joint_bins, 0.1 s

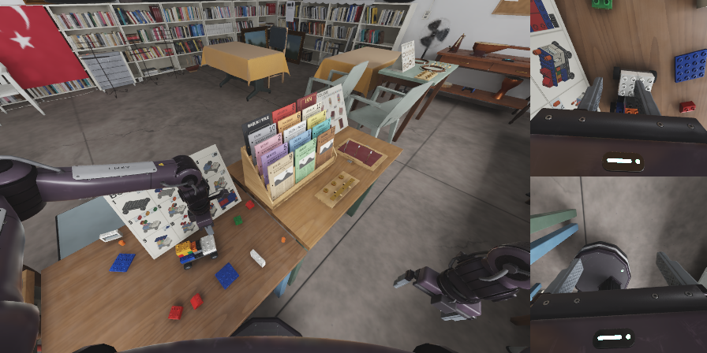R joints 62 108 -95 123 -58 -9 -39, 237 -451 104, -1 0 -100, -63 -77 0, 110. L joints 93 43 -117 98 -65 -1 -102, 468 211 106, -1 0 -100, -92 -40 1, 46. Torso joints 766. Base. Head 0 46. Camera 136 -2 719, 70 0 -72, 0 -100 0

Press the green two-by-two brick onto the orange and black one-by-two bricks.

128 128 128 128 128 128 128 255 123 113 130 110 129 132 128 108 128 128 128 128 128 128
